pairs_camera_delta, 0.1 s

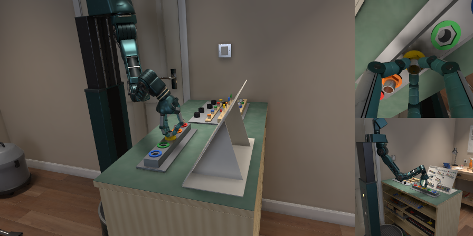R -30 61 1046, 7 94 32, -99 4 10, 17, tips 0 -16 151, 15 9 151, -15 9 151. Base. Camera 1332, -7 -94 -33

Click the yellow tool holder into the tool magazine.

position x=+0 y=-1 z=+0 rotation rx=+0.4 ry=-0.1 rz=+0.2 grip=-1 thumb thumb_x=+0 thumb_y=+27 thumb_z=-17 index index_x=-32 index_y=-18 index_z=-25 middle middle_x=+32 middle_y=-19 middle_z=-24 | base forward=+0 left=+0 turn_left=+0.0
